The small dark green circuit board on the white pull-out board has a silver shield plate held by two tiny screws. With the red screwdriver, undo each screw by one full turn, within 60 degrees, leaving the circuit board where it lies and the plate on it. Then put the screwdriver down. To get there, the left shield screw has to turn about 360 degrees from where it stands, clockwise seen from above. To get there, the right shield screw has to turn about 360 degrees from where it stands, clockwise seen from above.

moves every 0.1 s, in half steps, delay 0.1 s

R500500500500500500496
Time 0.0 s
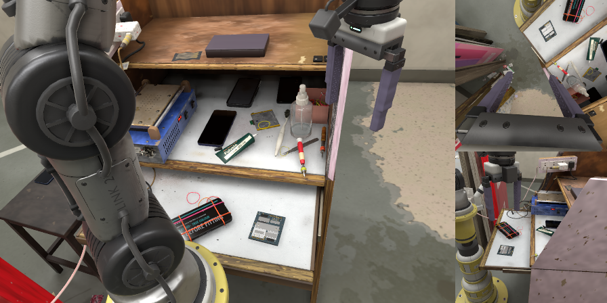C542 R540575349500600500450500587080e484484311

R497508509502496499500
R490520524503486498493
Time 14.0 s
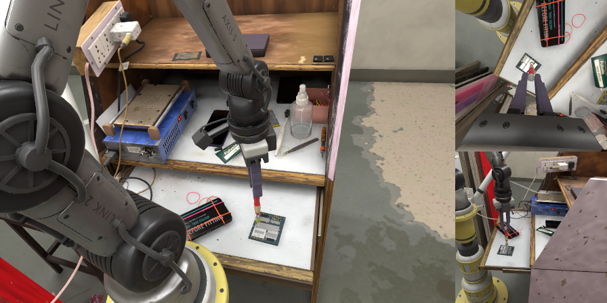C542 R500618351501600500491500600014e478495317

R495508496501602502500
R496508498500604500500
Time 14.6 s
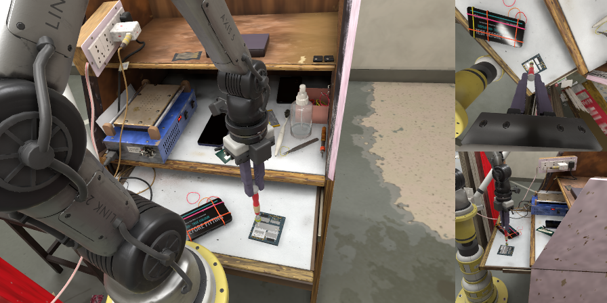C542 R499618351500600500588500547014e477494317

R497508499500600500500
R497508499500584500500
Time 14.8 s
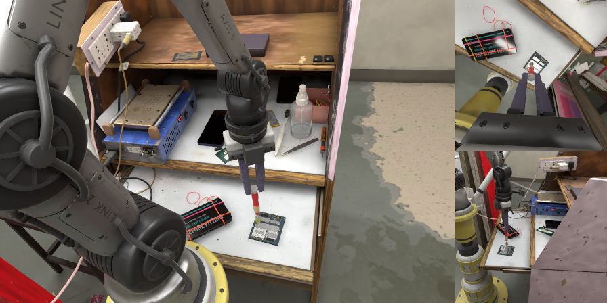C542 R499618351500600500600500510014e477494318

R499508498500562500500
R499508498500534500500
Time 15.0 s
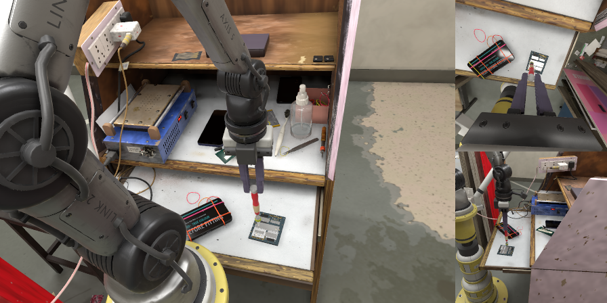C542 R499618352500600500597500477014e477494318

R499508498500512500500
hold
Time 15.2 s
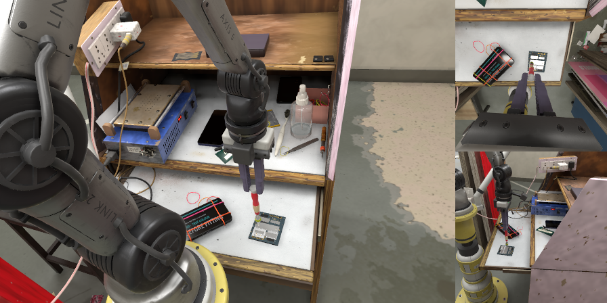C542 R499618352500600500593500463014e477494318

hold
R499498498
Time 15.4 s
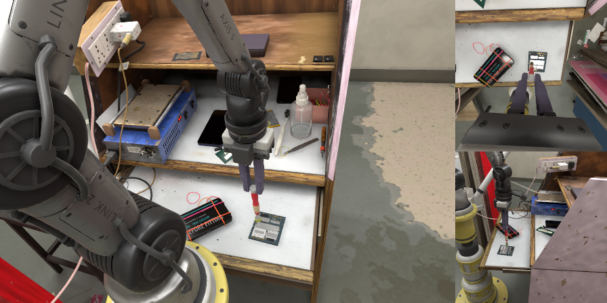C542 R499618352500600500593500462014e477494318

R499488498500496500500
R502478499500474500500
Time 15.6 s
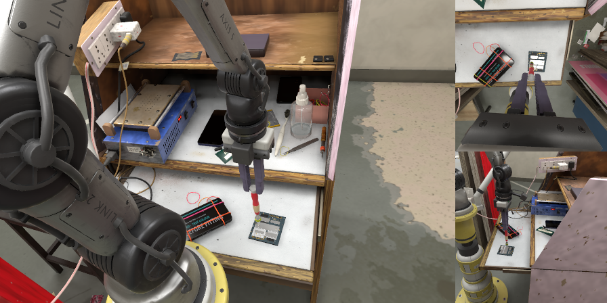C542 R499618351500600500593500462014e477494317

R502478499500446500500
R503488498500420500500
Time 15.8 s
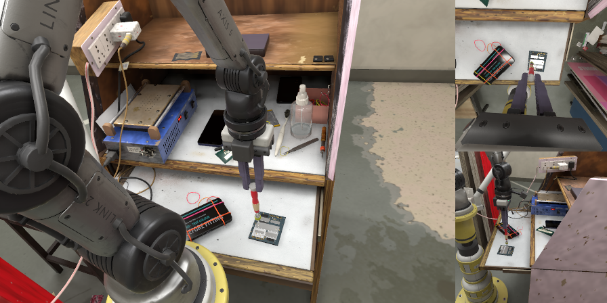C542 R499616351500600500596500471014e476493316

R505496497500402500500e496502491
R507498496500394500500
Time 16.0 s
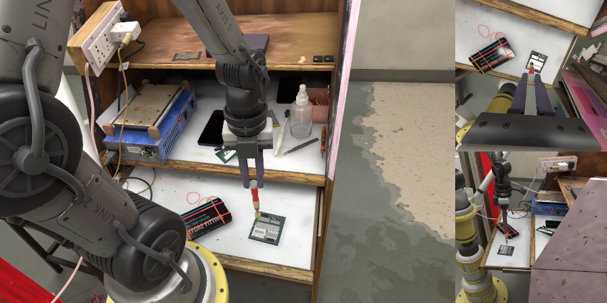C542 R499614351500600500600500500014e476493315

R508500497500392500500
R509500499500392500500
